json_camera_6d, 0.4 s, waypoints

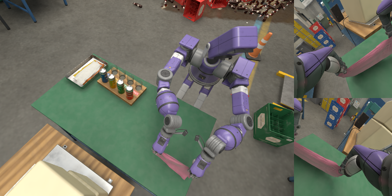R 72 299 887, -6 52 85, -54 70 -47, 0, tips 15 37 125, 17 52 126, 4 50 126, -13 47 122. L 238 387 844, -7 54 84, 54 -69 48, 0, tips 14 -43 125, 22 -55 127, 4 -54 125, -12 -47 122. Base. Camera 1035, 6 -53 -85
{"right": {"position": [0.072, 0.299, 0.887], "rotation": [0.838, 0.491, -0.239, -0.542, 0.699, -0.466], "gripper": 0.000, "thumb": [0.015, 0.037, 0.125], "index": [0.017, 0.052, 0.126], "middle": [0.004, 0.050, 0.126], "ring": [-0.013, 0.047, 0.122]}, "left": {"position": [0.238, 0.387, 0.844], "rotation": [-0.838, -0.488, 0.245, 0.542, -0.688, 0.483], "gripper": 0.000, "thumb": [0.014, -0.043, 0.125], "index": [0.022, -0.055, 0.127], "middle": [0.004, -0.054, 0.125], "ring": [-0.012, -0.047, 0.122]}, "base": [0.000, 0.000, 0.000]}

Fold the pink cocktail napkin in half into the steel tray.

{"right": {"position": [0.074, 0.262, 0.846], "rotation": [0.840, 0.488, -0.236, -0.539, 0.701, -0.467], "gripper": 0.000, "thumb": [0.018, 0.060, 0.116], "index": [0.019, 0.036, 0.120], "middle": [0.005, 0.044, 0.123], "ring": [-0.013, 0.047, 0.122]}, "left": {"position": [0.241, 0.350, 0.803], "rotation": [-0.840, -0.484, 0.244, 0.538, -0.690, 0.484], "gripper": 0.000, "thumb": [0.017, -0.070, 0.115], "index": [0.019, -0.038, 0.120], "middle": [0.005, -0.048, 0.122], "ring": [-0.012, -0.048, 0.122]}, "base": [0.000, 0.000, -0.001]}
